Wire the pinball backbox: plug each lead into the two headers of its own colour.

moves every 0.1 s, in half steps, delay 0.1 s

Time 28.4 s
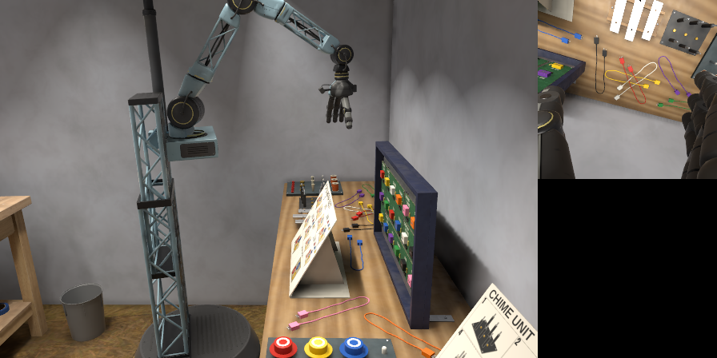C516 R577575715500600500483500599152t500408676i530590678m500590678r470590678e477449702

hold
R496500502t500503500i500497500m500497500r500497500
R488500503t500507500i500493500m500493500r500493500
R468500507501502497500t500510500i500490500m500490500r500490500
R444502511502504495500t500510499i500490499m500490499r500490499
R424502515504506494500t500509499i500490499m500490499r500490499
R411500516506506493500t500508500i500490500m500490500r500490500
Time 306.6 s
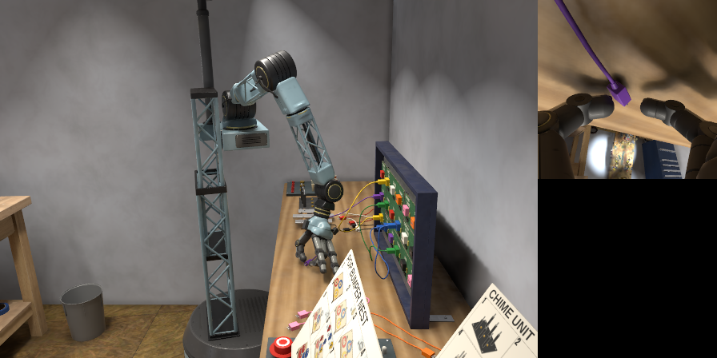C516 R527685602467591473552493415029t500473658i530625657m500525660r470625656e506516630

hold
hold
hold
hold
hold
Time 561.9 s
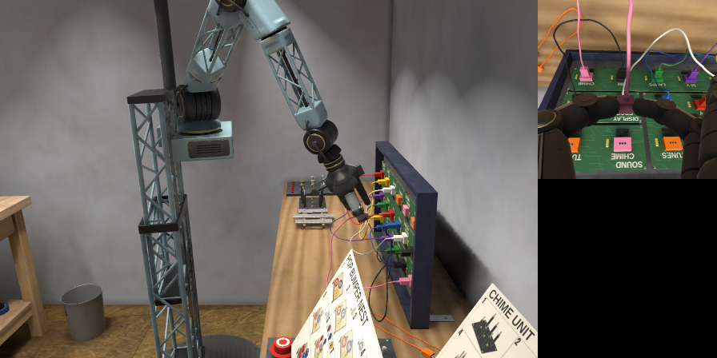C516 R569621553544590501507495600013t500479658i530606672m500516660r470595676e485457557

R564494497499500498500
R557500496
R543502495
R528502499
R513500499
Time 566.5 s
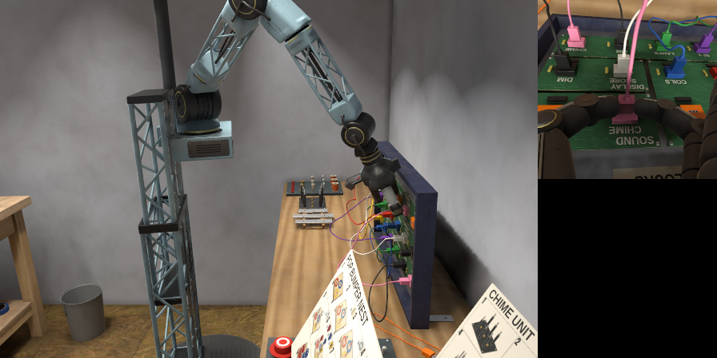C516 R590618551542591505504493600013t500480657i530611668m500516659r470612666e494462557

Ri500509493r500513490
Ri500509492r500507494
Ri500509492
hold
hold
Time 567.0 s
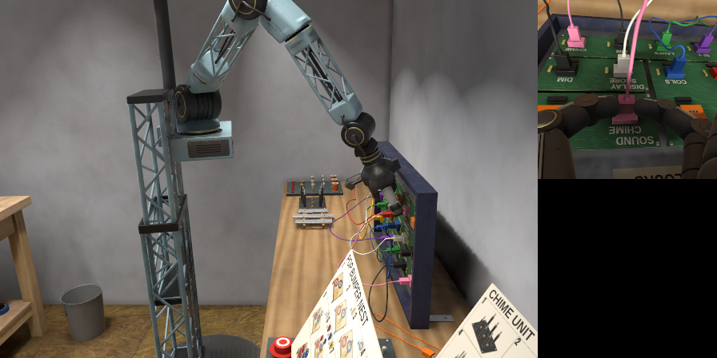C516 R590618551542591505504493600013t500480657i530623658m500516659r470626656e494462557

hold
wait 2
R513502501
R518502501
R520502502
R522504501
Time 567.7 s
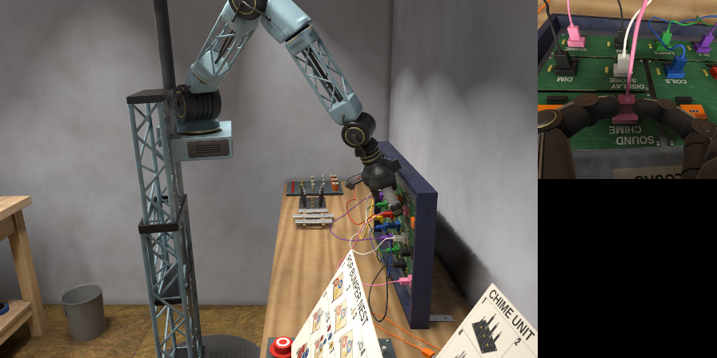C516 R591618551542591505504492600013t500480657i530626656m500516659r470626656e495462557

R524504501
R526504500
R520504500
hold
hold
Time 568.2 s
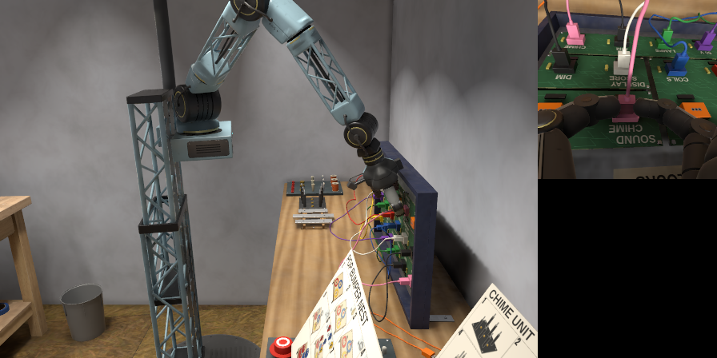C516 R592619551542591505504492600013t500480657i530626656m500517659r470626656e495463557

hold
R511502500t500512493m500480489
R502500499t500501500m500499500
R500500500t500499500
R500500500501500502500m500501500
R498500501t500499500
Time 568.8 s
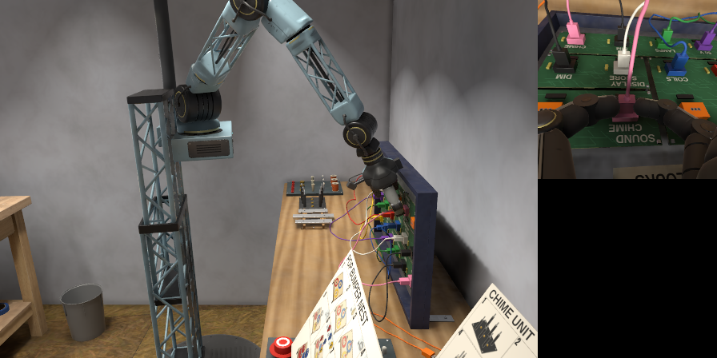C516 R592618551542591505504493600016t500479658i530626656m500518660r470626656e495463557

R490496502t500499500
R471486499t500495499m500504499
R453474496t500492500i500499500m500508500r500499501
R439466480t500494500i500499501m500507500
R431466464t500497501m500504501
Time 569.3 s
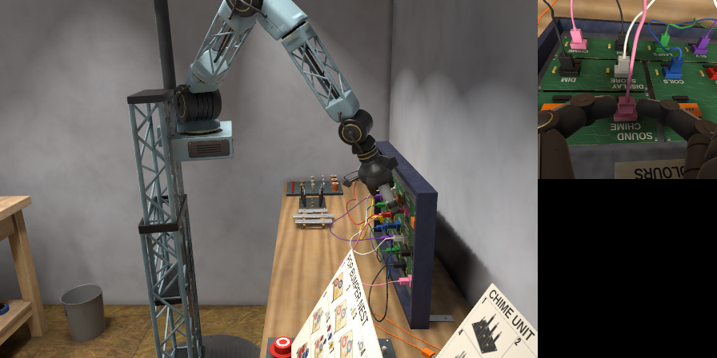C516 R585615550542591505504492600026t500473657i530624657m500523659r470626656e487458557

R428468443i500502498
R432470427t500501500
R447476410500504500500t500501500
R461482397500508500500i500502498e443508468
R477490388500512500500i500503497e463518468
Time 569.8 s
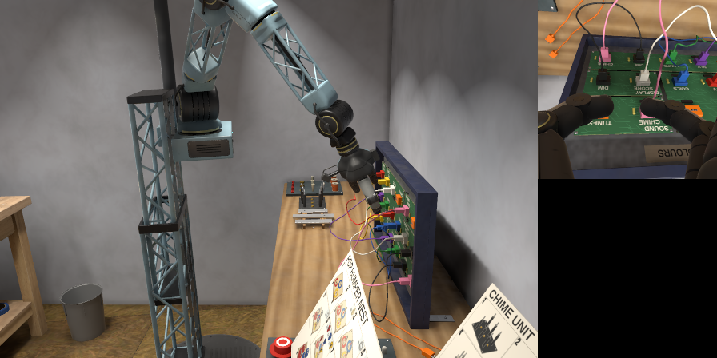C516 R569607533542591504506493600030t500472658i530623659m500525660r470625657e468456549

R488494384500514500500e473524468
R495498380500514500500e482530468
R494496379500514500500e488530471
R493496381500514500500
R493496379498516501500
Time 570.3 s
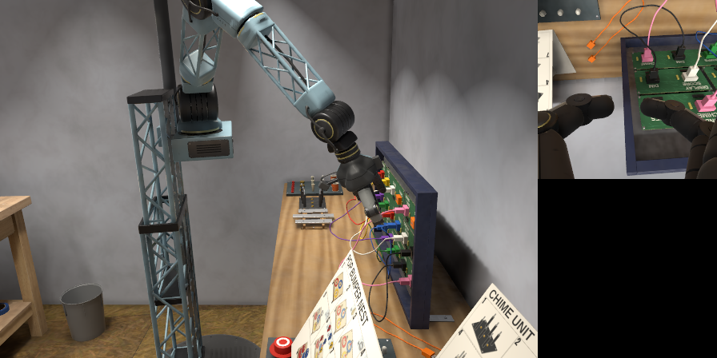C516 R566605503542591500517492598029t500473658i530622659m500525660r470625657e463463541

R493498381497516499500
R499498383497514499500
R509506392499514498500
R528514406500514500500
R553528425498516501500
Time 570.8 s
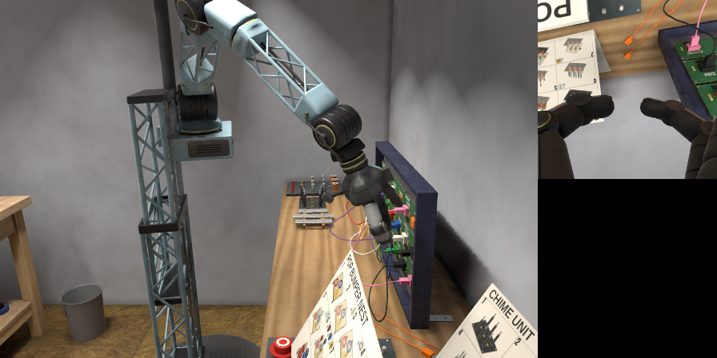C516 R566606474542591495529492595029t500473658i530622659m500525660r470625657e465475533

R575538442498516501500
R588548456497516499500
R585554464497514499500
R575566482496514500500
R562576498496516500500
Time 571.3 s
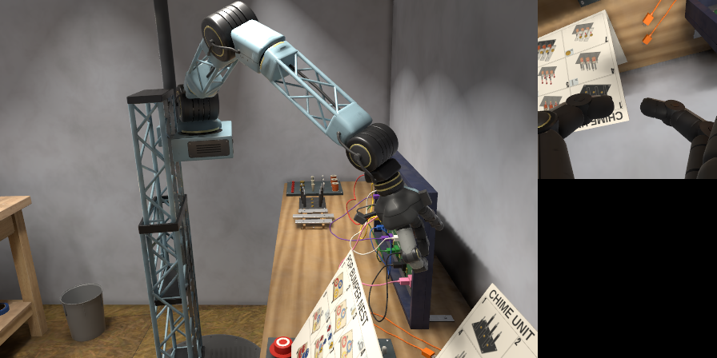C516 R584617460541591490541492591029t500473658i530622659m500525660r470625657e484493531

R551584513497516499500
R542590522497516499500
R536596528498514501500
R537594530497514499500
R532592530497512499500
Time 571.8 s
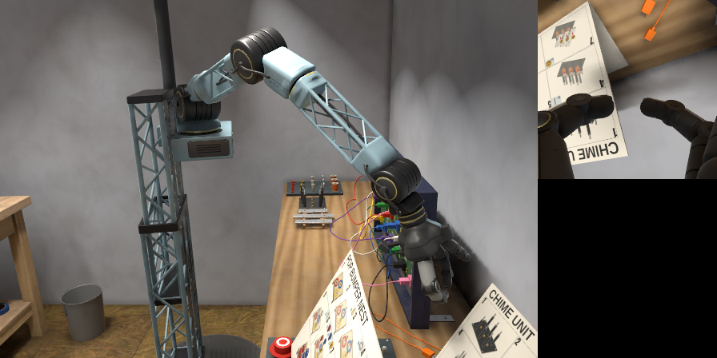C516 R595639463539591484553492585029t500473658i530622659m500525660r470625657e499507533

R527588528498510501500
R522582526498506501500
R518574523
R514572522
R514570522
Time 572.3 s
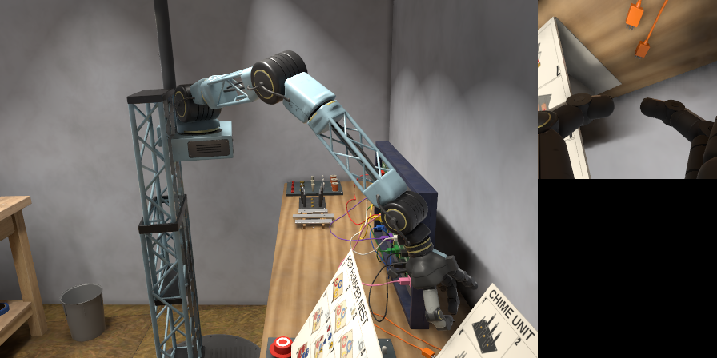C516 R601660469538591481558493581029t500473658i530622659m500525660r470625657e509520536

R514568522
R514568522
R512564519
R509556516
R507538512
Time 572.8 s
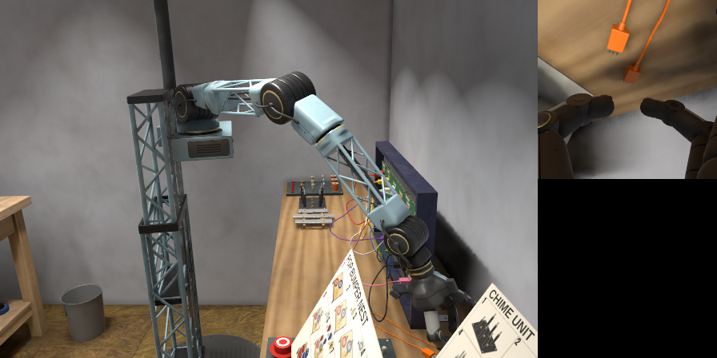C516 R604677475538591481558493581029t500473658i530622659m500525660r470625657e513534538

R504522509
R503508503
hold
hold
hold
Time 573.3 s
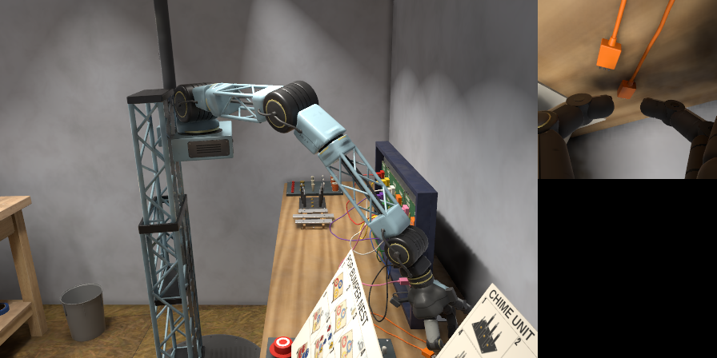C516 R605681476538591481558493581029t500473658i530622659m500525660r470625657e514536538

R504508498502504499500
R508516499502508499500
R511524500500508500500
R511524500499508498500
R508522499
R504520498
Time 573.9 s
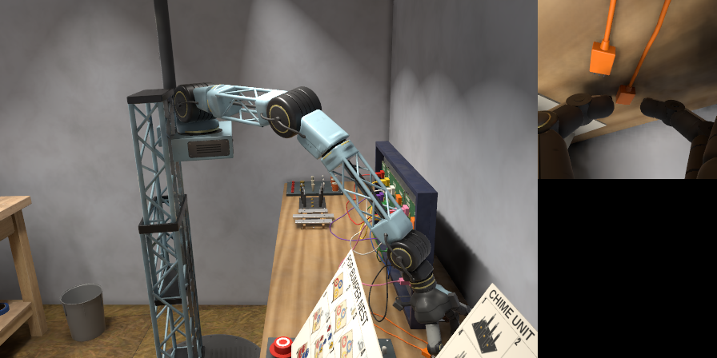C516 R607685475538590479562492578029t500473658i530622659m500525660r470625657e517542540

R504514498
R504510498
hold
hold
hold
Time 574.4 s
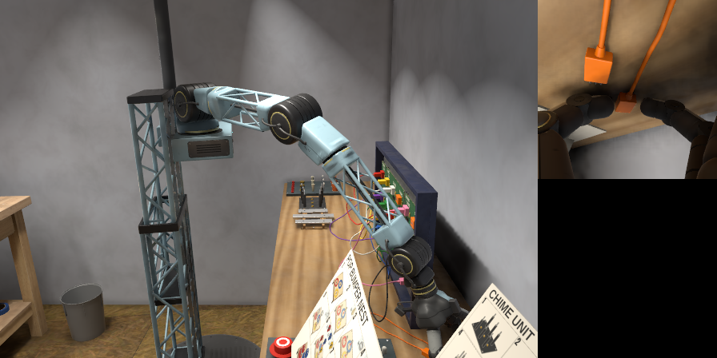C516 R608688475538590479562492578029t500473657i530622659m500525660r470625657e517545541

Rt500501500i500502498m500498500
Rt500504500m500495500
hold
Rt500504500i500503497m500495500
Rt500503501m500495500
Rt500503501m500495500
Rt500498500m500499500
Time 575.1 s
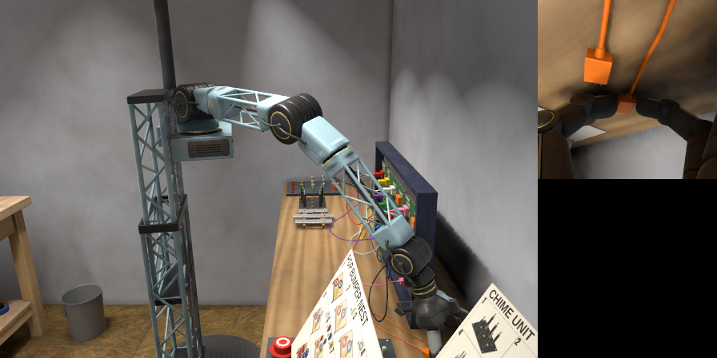C516 R608688475538590479562492578019t500477658i530621660m500519660r470625657e517544541

Rt500500499i500502498m500498498r500498502
Rt500501498i500498501m500496497r500493506
Ri500495504
R500502500t500503499i500494505m500496499r500493506
Ri500494505r500492506
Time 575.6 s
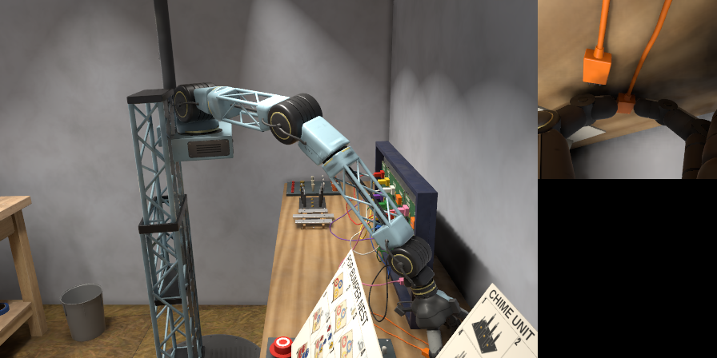C516 R608688475538590479562492578017t500477657i530618663m500517659r470619662e516545540

Ri500494504r500492506
Rt500504499m500495498
R500498500t500507497i500495504m500490495r500495503
R500490500t500510496i500492506m500485493r500495503
R501472497r500494504
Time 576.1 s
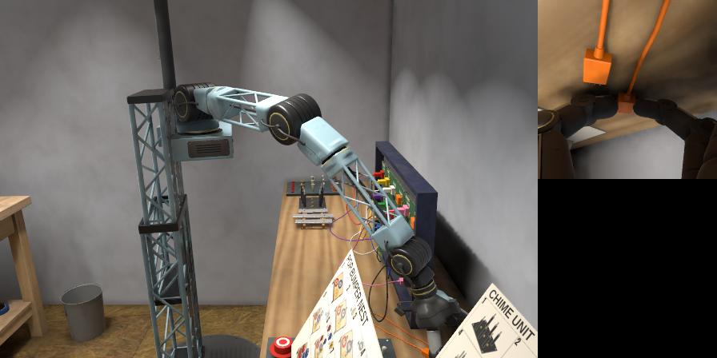C516 R608688475538590480563491578015t500478657i530617664m500516659r470609669e516544540

R500454494t500510495m500485493r500493504
R495432489t500508496i500495503m500490496r500493504e504434505
R487418486t500505498i500495503m500494498e496422500
R488404481i500495503r500496502e488416497
R485400480t500507497i500495503m500492497r500496502e479418491
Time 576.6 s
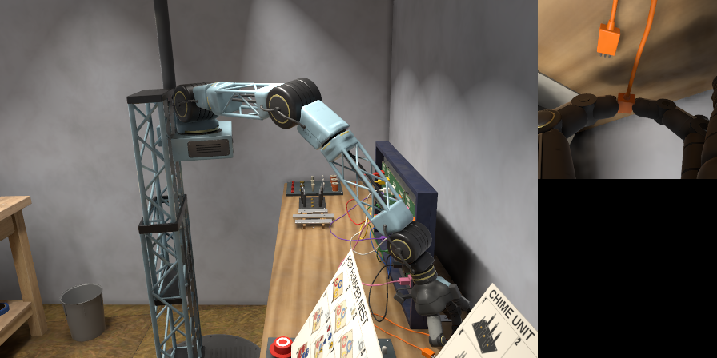C516 R606673473538590479562492578015t500478658i530606671m500516660r470601674e515528540

R487396479501500502500t500508496m500490495e477418497
R488394481t500509495m500488494r500497501e477418501
R491392484t500509495i500498501m500486493e476420504
R493390488t500510495m500485493r500498500
R497390493r500498501
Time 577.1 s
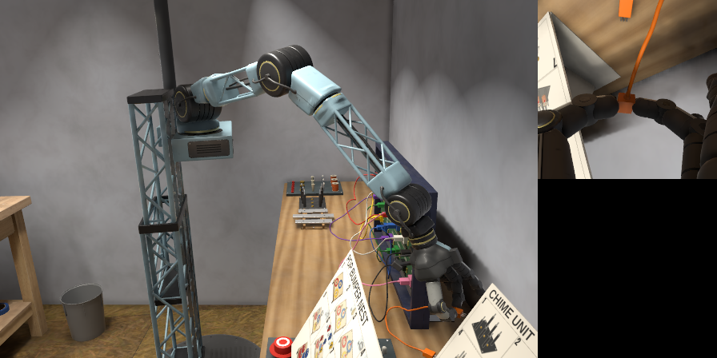C516 R603646468538590478563492578014t500478658i530602674m500516659r470596676e509507540

R498390496i500499500
R502388499t500511494i500499500
R501392502i500498501
R501396502i500497501
R503404501
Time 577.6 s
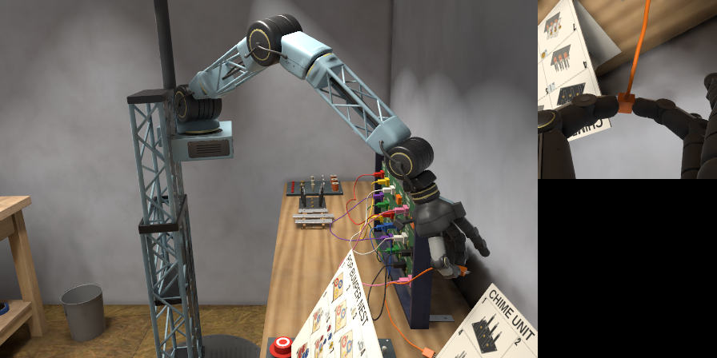C516 R602618468537590478563493578014t500478658i530600674m500516660r470595677e504488545

R503430501
R503460501i500497501
R500486500
R500494500
hold
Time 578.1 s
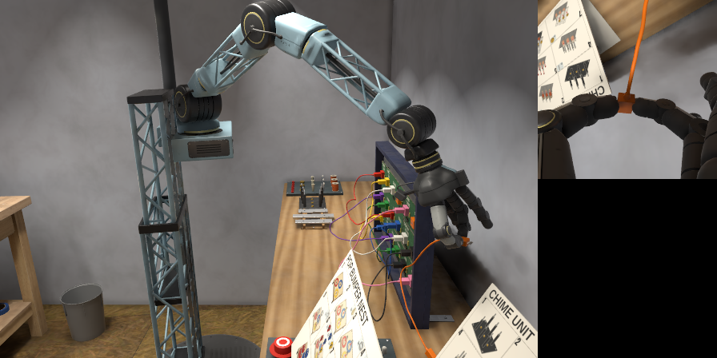C516 R602606468537590479563492578014t500478658i530595676m500516660r470594677e502482547

hold
hold
hold
hold
hold
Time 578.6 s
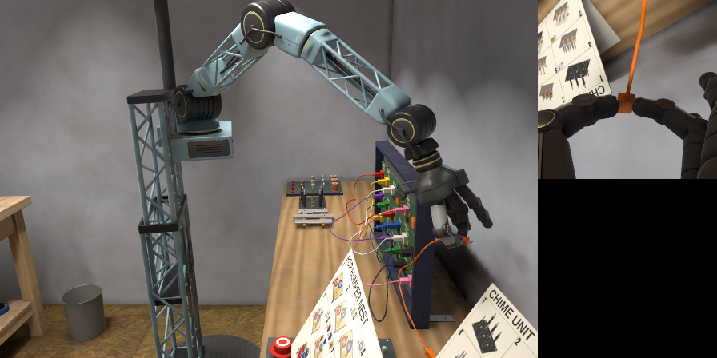C516 R602605468537590479563492578014t500478658i530595676m500516660r470594677e502482547

hold
hold
hold
hold
hold
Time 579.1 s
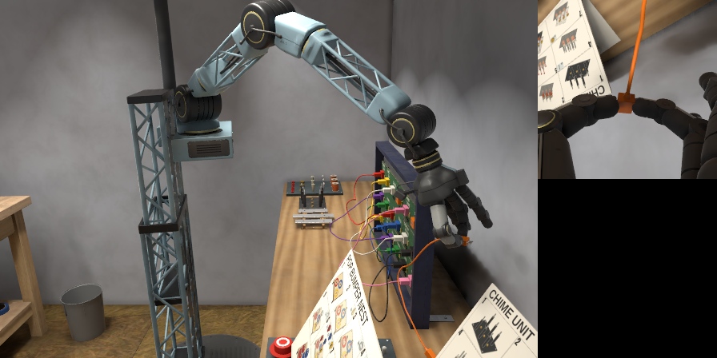C516 R602605468537590479563492578014t500478658i530595676m500516660r470594677e502482547

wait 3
R502492499
R504478498
R505452496
R507430495t500509495m500488495
R508412494t500506496i500498501m500493498r500499500
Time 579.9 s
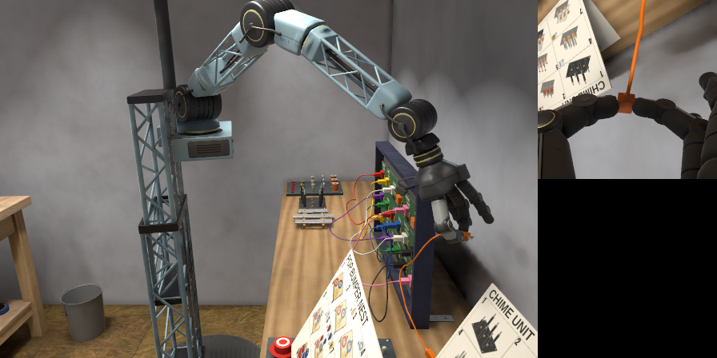C516 R603599467537590479563492578014t500478658i530595676m500516660r470594677e501479548

R508406494t500505497i500499501m500495499
R507406495m500495498
R505412496t500506497m500493497r500501500
R503416497
R502418499
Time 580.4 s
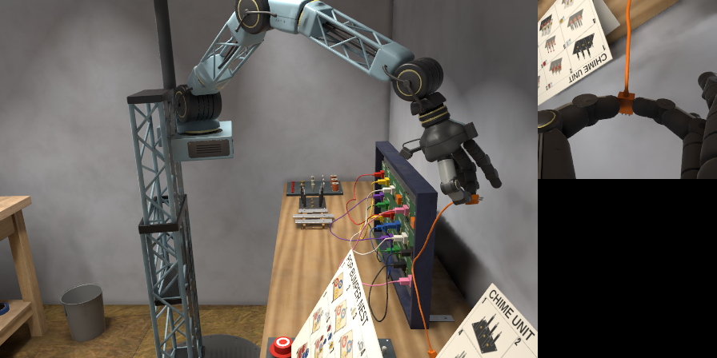C516 R604576466537590479563492578013t500479657i530594677m500516661r470594677e498470553

R501420502
R501428502
R500448500
R502470499
R502486499
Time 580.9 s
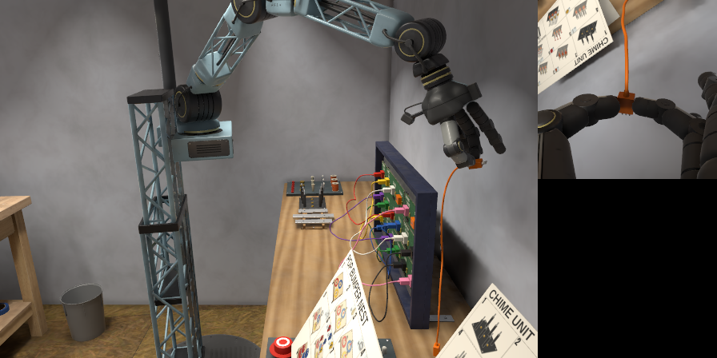C516 R604559466537590479563492578013t500479657i530594677m500516661r470595677e496465555

hold
hold
hold
hold
hold
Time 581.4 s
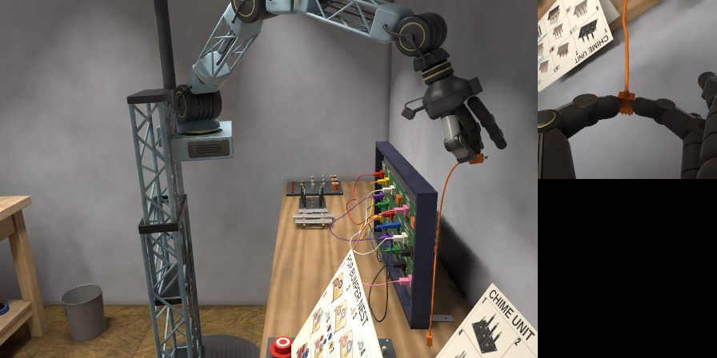C516 R604558466537590479563492578013t500479657i530594677m500516661r470595677e496465556

hold
hold
Rt500505498i500510495r500510495
hold
Ri500510495r500510495
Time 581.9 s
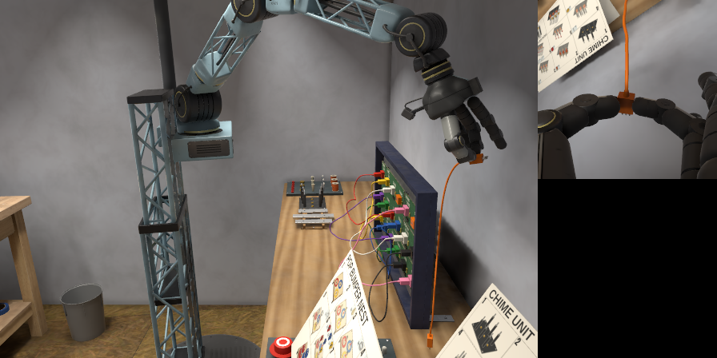C516 R604558466537590479563492578013t500479657i530598675m500516661r470599675e496465556

Ri500510494r500510494
Ri500510494r500510494
Ri500510494r500509494
Ri500509493r500509494
Ri500507494r500505496
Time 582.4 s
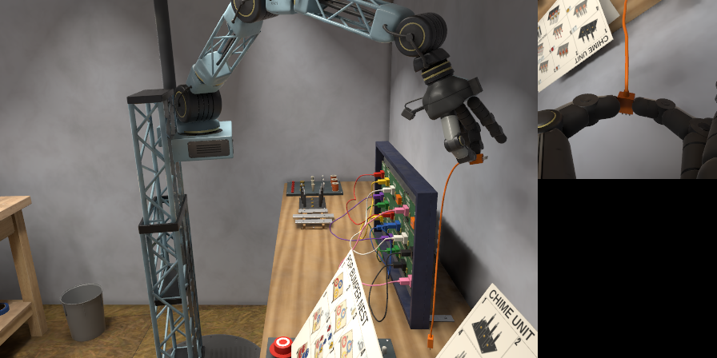C516 R604558466537590479563492578013t500479658i530614666m500516661r470614666e496465556

hold
hold
R498496505500496500500
R491492510501494502500
R484486518502488504500
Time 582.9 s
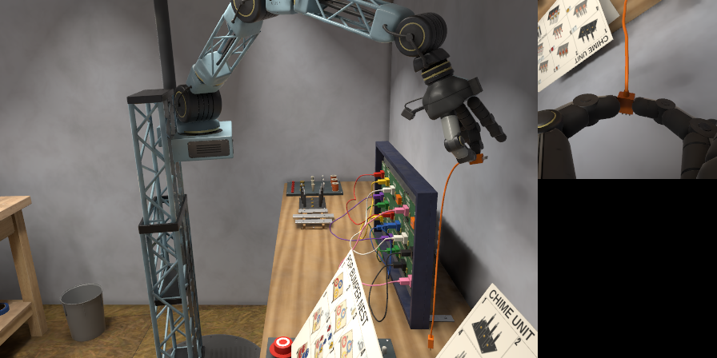C516 R604558467538590479561492579013t500479658i530619661m500516661r470615665e495464556

R478482525504482505500
R473478529504480505500
R471478534505478507500
R470478537503476507500
R464480539503476507500
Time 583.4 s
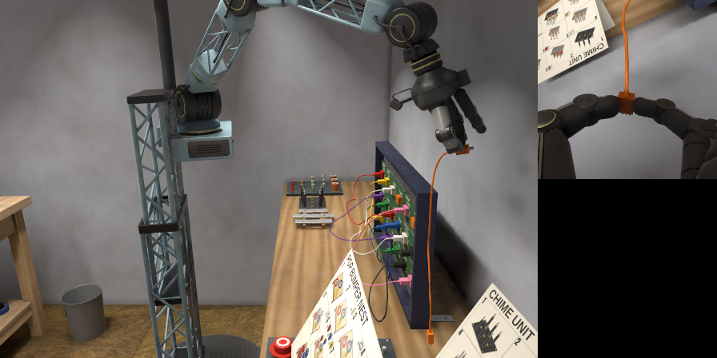C516 R598553474536592488549493587013t500479658i530619661m500516661r470615665e488459556

R455484547504474509500
R445490556506470508500
R436496564504466509500
R428498567504464509500
R426498570504462509500
